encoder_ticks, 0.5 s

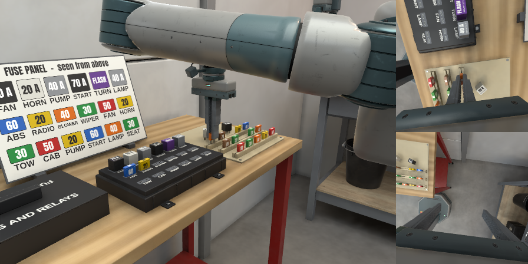R joints -4 119 24 116 -56 93 -145, 412 -441 1155, 0 0 -100, 0 -100 0, 128. L joints 98 22 -100 110 -85 81 -2, 532 40 909, 0 0 -100, 100 3 0, 7. Torso joints 649. Base. Camera -34 766 1212, 62 -72 -31, -76 -65 1
1998,3403,2326,3371,1415,3102,393,128,3168,2303,912,3296,1084,2969,2023,7,649,0,0,2048

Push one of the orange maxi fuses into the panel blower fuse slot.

1999,3403,2326,3370,1415,3102,393,128,3220,2466,923,3385,1125,3005,1948,0,649,0,0,2048
